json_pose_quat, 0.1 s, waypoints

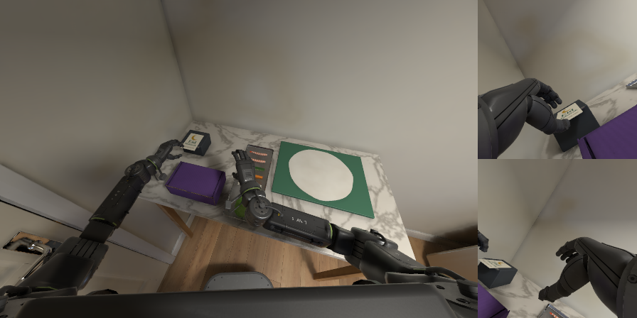R 489 4 195, 75 32 -57, 61 -4 79, 68, tips 13 -1 105, 18 79 105, 3 80 105, -10 80 102, -23 79 90. L 638 253 113, 59 -47 -66, -65 21 -73, 30, tips 13 -18 105, 17 -60 105, 3 -61 105, -10 -61 102, -23 -63 92. Base. Head -2 50. Camera 130 -1 657, 64 -2 -77, -3 -100 0
{"right": {"position": [0.489, 0.004, 0.195], "rotation": [0.198, 0.588, 0.664, 0.418], "gripper": 0.068, "thumb": [0.013, -0.001, 0.105], "index": [0.018, 0.079, 0.105], "middle": [0.003, 0.080, 0.105], "ring": [-0.010, 0.080, 0.102], "little": [-0.023, 0.079, 0.090]}, "left": {"position": [0.638, 0.253, 0.113], "rotation": [0.133, -0.491, 0.767, -0.390], "gripper": 0.030, "thumb": [0.013, -0.018, 0.105], "index": [0.017, -0.060, 0.105], "middle": [0.003, -0.061, 0.105], "ring": [-0.010, -0.061, 0.102], "little": [-0.023, -0.063, 0.092]}, "base": [0.000, 0.000, 0.000], "head": [-0.030, 0.878]}

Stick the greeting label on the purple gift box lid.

{"right": {"position": [0.489, 0.004, 0.194], "gripper": 0.069, "thumb": [0.013, -0.001, 0.104], "little": [-0.023, 0.081, 0.089]}, "left": {"position": [0.640, 0.252, 0.110], "rotation": [0.132, -0.491, 0.768, -0.390], "thumb": [0.013, -0.017, 0.105], "index": [0.017, -0.061, 0.105]}, "head": [-0.028, 0.878]}
